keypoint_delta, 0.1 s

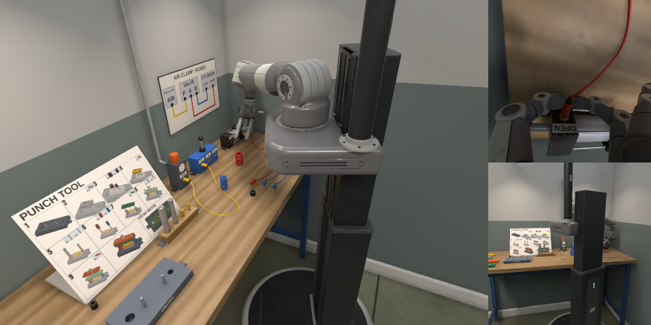R -20 658 1467, -12 98 -12, -30 -16 -94, 13, tips 0 -21 158, 30 125 157, 0 16 160, -30 123 158. Base. Camera 693, -3 50 87, 100 6 0

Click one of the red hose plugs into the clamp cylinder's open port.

R500500500498499493502501506t500501500i500500500m500495500r500502499 B500500500
